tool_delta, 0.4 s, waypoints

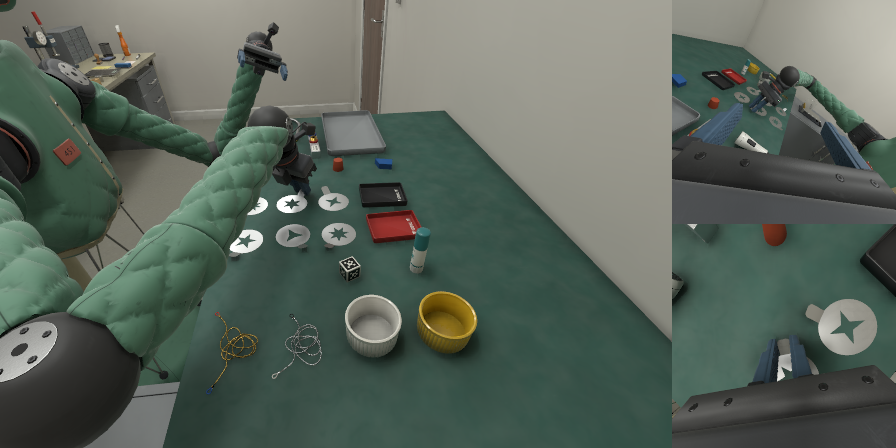R -93 454 696, 20 91 36, 87 0 -49, 17. L -208 246 997, 24 9 -97, -89 -38 -25, 110. Camera 471, -1 63 77, 100 1 0

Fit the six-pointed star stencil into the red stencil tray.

R522525453495499512484 L500500500500500500500
